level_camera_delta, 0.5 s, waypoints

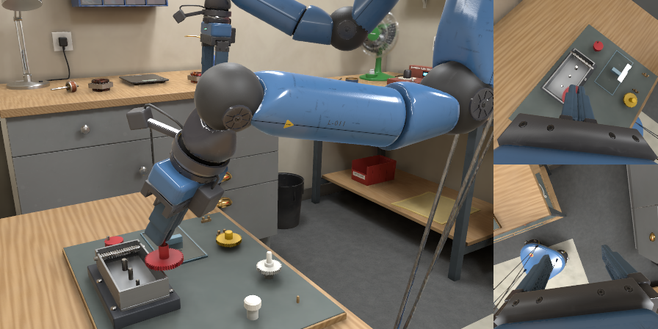R -83 160 1188, -8 100 0, -36 -3 93, 94. L -118 284 580, -44 85 29, 54 -1 84, 4. Base. Camera 400, 0 31 95, 100 1 0

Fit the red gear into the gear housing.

R500500500 L466507485500495500496 B500500500
